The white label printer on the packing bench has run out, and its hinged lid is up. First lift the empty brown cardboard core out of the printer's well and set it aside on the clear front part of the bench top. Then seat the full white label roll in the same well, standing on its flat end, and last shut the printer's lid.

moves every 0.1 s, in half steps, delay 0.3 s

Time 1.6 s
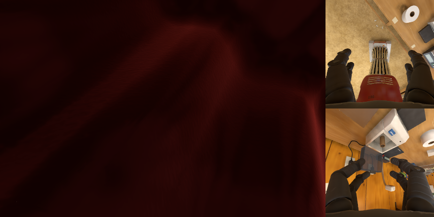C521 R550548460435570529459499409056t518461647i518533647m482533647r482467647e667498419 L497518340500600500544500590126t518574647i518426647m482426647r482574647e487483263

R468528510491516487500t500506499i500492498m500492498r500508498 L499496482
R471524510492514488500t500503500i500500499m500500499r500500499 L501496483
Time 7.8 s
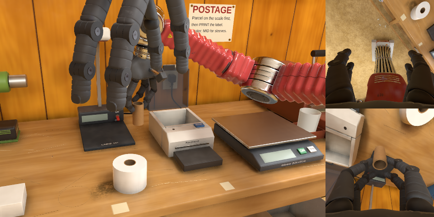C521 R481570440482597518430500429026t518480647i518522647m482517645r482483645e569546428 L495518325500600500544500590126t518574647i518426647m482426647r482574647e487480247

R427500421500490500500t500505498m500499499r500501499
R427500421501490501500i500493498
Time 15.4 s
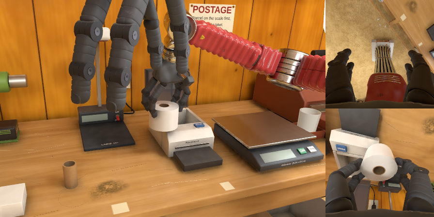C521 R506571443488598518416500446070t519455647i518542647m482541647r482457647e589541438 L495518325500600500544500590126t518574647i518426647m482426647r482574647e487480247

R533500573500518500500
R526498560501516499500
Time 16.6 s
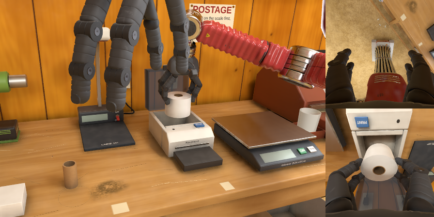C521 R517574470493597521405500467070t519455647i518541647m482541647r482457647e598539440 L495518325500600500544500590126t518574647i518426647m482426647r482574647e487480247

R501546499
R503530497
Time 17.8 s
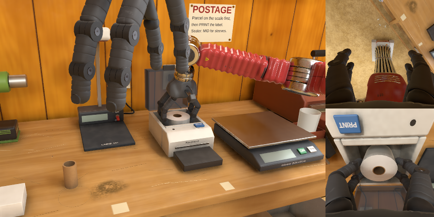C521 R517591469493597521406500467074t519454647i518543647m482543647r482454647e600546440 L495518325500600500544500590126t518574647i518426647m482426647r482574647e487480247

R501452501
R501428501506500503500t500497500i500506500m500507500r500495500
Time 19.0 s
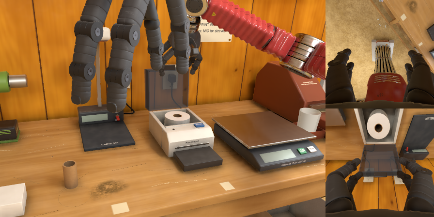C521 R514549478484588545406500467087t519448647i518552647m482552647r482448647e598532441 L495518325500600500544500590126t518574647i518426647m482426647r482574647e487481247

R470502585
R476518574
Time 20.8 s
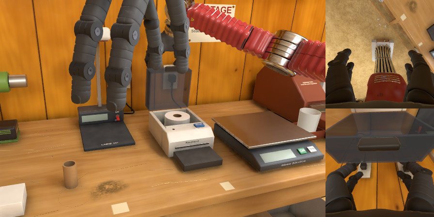C521 R505556501484587547406500467088t519448647i518552647m482552647r482448647e583530437 L495518325500600500544500590126t518574647i518426647m482426647r482574647e487480247

R527498426
R527508426
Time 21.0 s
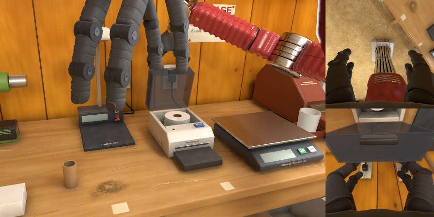C521 R508555495484586548406500467088t519448647i518552647m482552647r482448647e588531439 L495518325500600500544500590126t518574647i518426647m482426647r482574647e487481247

R525518433t501500500
R524524437i500499499
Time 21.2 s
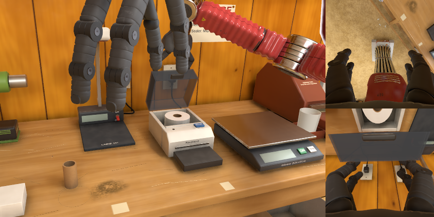C521 R510554487484586548406500467089t518448647i518552647m482552647r482448647e593532440 L495518325500600500544500590126t518574647i518426647m482426647r482574647e487481247

R519528444
R516530453
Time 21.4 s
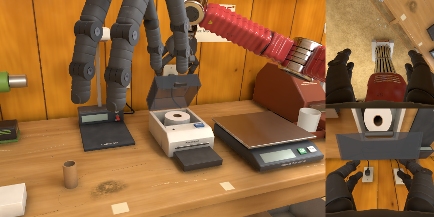C521 R513556479484586548406500467089t518448647i518552647m482552647r482448647e598534441 L495518325500600500544500590126t518574647i518426647m482426647r482574647e487481247

R514532460
R513532467i500501501
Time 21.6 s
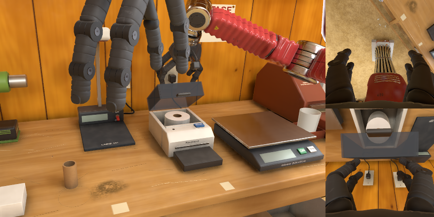C521 R516559473483586548406500467088t519448647i518552646m482552647r482448647e601536441 L495518325500600500544500590126t518574647i518426647m482426647r482574647e487481247

R511528474
R508526479
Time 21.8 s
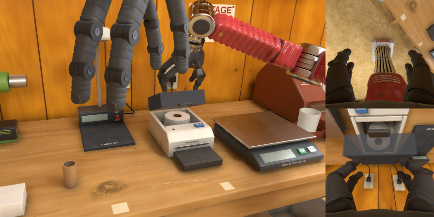C521 R517563468484586548406500467088t519448647i518551646m482552647r482448647e604538442 L495518325500600500544500590126t518574647i518426647m482426647r482574647e487481247

R506520486
R505514490
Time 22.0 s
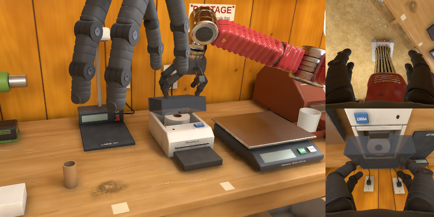C521 R518566464484587547406500467088t519448647i518552646m482552647r482448647e606539442 L495518325500600500544500590126t518574647i518426647m482426647r482574647e487480247

R505510493
R503506494
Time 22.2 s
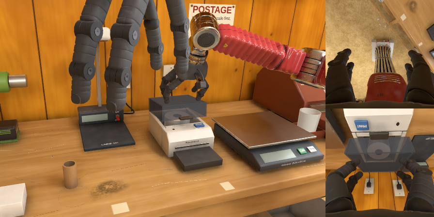C521 R519569462484587547406500467089t519448647i518552647m482552647r482448647e607540442 L495518325500600500544500590126t518574647i518426647m482426647r482574647e487480247

R502502496
R502500496
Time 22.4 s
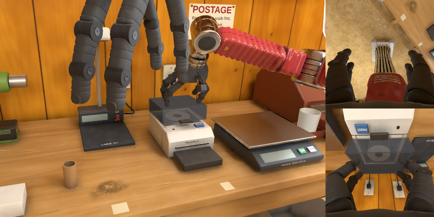C521 R519571461484587547406500467089t519448647i518552647m482552647r482448647e608541442 L495518325500600500544500590126t518574647i518426647m482426647r482574647e487480247

hold
R501500499
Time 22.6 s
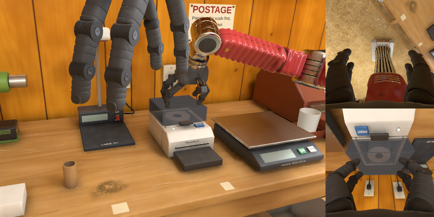C521 R519572461484587547406500467089t519448647i518552647m482552647r482448647e608541442 L495518325500600500544500590126t518574647i518426647m482426647r482574647e487480247

R501500499
R503500497
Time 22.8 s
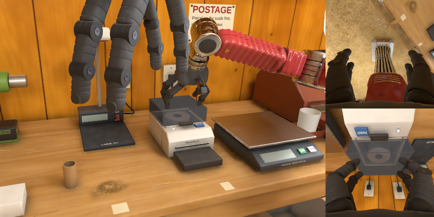C521 R519572461484587547406500467089t519448647i518552647m482552647r482448647e608541441 L495518325500600500544500590126t518574647i518426647m482426647r482574647e487480247

R503500497
hold
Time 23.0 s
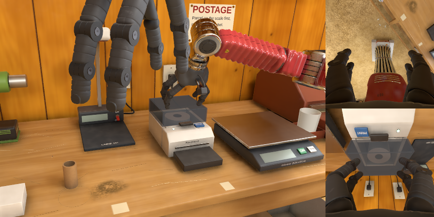C521 R519572461484587547406500467089t519448647i518552647m482552647r482448647e608541441 L495518325500600500544500590126t518574647i518426647m482426647r482574647e487480247

R501500499
R501502499
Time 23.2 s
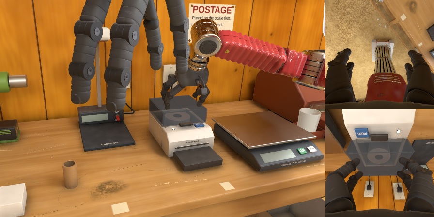C521 R520573460484587547406500467089t519448647i518552647m482552647r482448647e608541441 L495518325500600500544500590126t518574647i518426647m482426647r482574647e487480247

hold
hold
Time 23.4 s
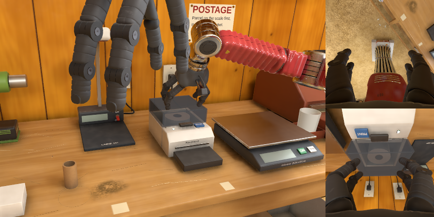C521 R520573460484587547406500467089t519448647i518552647m482552647r482448647e608541441 L495518325500600500544500590126t518574647i518426647m482426647r482574647e487480247

R503480497t500498500i500502500m500503500r500498500e499488501
R503458494t500494500i500507500m500506500r500494500
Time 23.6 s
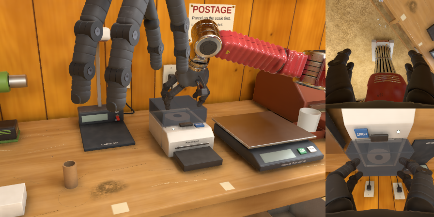C521 R520573460483587547406500467089t519448647i518552647m482552647r482448647e608541441 L495518325500600500544500590126t518574647i518426647m482426647r482574647e487480247

R505436487t500491500i500510500m500509500r500491500
R509424478496496498500t500489500i500511500m500511500r500489500
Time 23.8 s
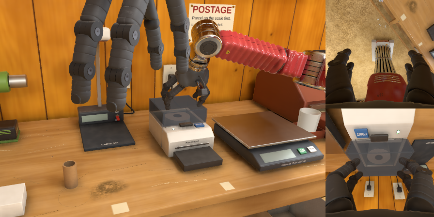C521 R520573460483587547406500467089t519448647i518552647m482552647r482448647e608541441 L495518325500600500544500590126t518574647i518426647m482426647r482574647e487480247

R513426469489488494500t500489500i500511500m500512500r500488500
R514434465483482491500t500491500i500511499m500512499r500488499
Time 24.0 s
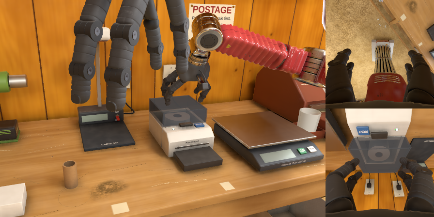C521 R520567460484587547406500467096t519444647i518556647m482555647r482445647e608539442 L495518325500600500544500590126t518574647i518426647m482426647r482574647e487480247

R514442462481480491500t500493501i500510500m500510500r500490500
R514452462482480492500t499494500i500506500m500506500r500494500e499472501
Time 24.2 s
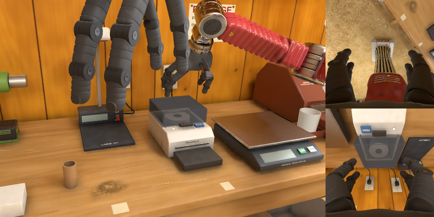C521 R521559457483588545406500465110t519437647i518563647m482562647r482438647e607537442 L495518325500600500544500590126t518574647i518426647m482426647r482574647e487480247

R513464469486484494500e504468502
R511472479490490495500e507472502
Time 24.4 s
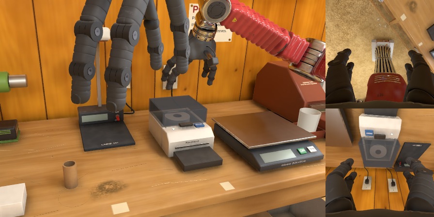C521 R522553453483591537409501458123t519431647i518570647m482569647r482430647e605535442 L495518325500600500544500590126t518574647i518426647m482426647r482574647e487480247

R506484489
hold
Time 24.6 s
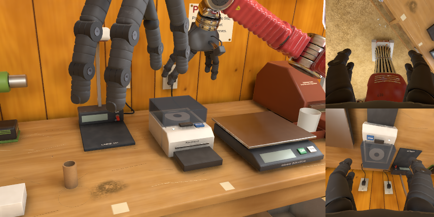C521 R524548448483594530413500451126t519427647i518574647m482574647r482426647e605532442 L495518325500600500544500590126t518574647i518426647m482426647r482574647e487480247

R501498499 L501496499
hold
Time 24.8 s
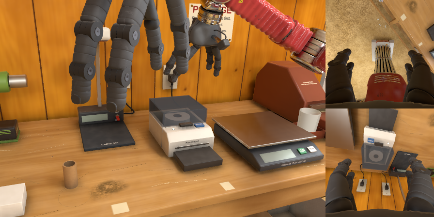C521 R524546446484595527414500448126t518426647i518574647m482574647r482426647e605528442 L495518325500600500544500590126t518574647i518426647m482426647r482574647e487480247

hold
hold
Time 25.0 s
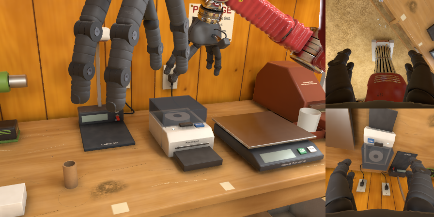C521 R524546446484595527414500448126t518426647i518574647m482574647r482426647e605528442 L495518325500600500544500590126t518574647i518426647m482426647r482574647e487481247

hold
hold
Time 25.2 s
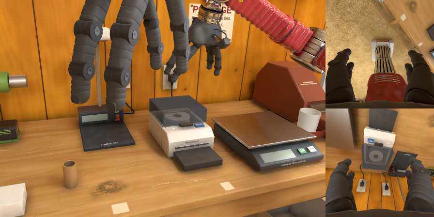C521 R525546446484595527414500449126t518426647i518574647m482574647r482426647e605528442 L495518325500600500544500590126t518574647i518426647m482426647r482574647e487481247

hold
hold
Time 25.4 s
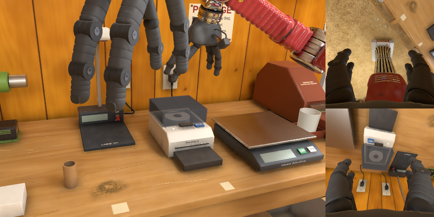C521 R524546446484595527414500449126t518426647i518574647m482574647r482426647e605528442 L495518325500600500544500590126t518574647i518426647m482426647r482574647e487481247

hold
hold
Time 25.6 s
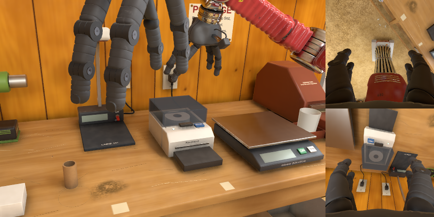C521 R524546446484595527414500449126t518426647i518574647m482574647r482426647e605528442 L495518325500600500544500590126t518574647i518426647m482426647r482574647e487481247

hold
hold
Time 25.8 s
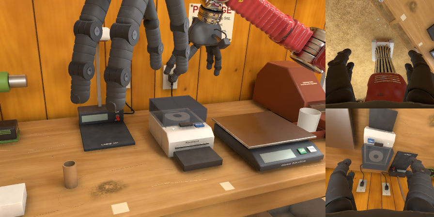C521 R524546446484595527414500449126t518426647i518574647m482574647r482426647e605528442 L495518325500600500544500590126t518574647i518426647m482426647r482574647e487481247

hold
hold
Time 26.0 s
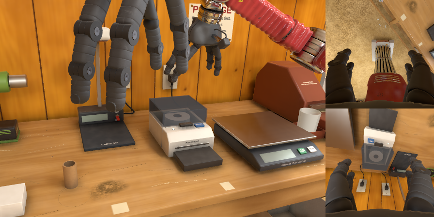C521 R524546446484595527414500449126t518426647i518574647m482574647r482426647e605528442 L495518325500600500544500590126t518574647i518426647m482426647r482574647e487481247

hold
hold
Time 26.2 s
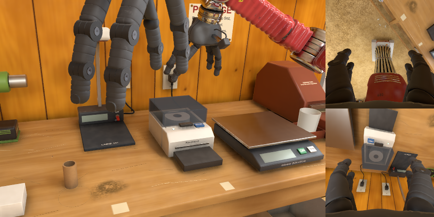C521 R524546446484595527414500449126t518426647i518574647m482574647r482426647e605528442 L495518325500600500544500590126t518574647i518426647m482426647r482574647e487481247

hold
hold
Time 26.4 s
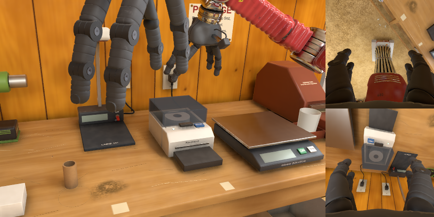C521 R524546446484595527414500449126t518426647i518574647m482574647r482426647e605528442 L495518325500600500544500590126t518574647i518426647m482426647r482574647e487481247

done
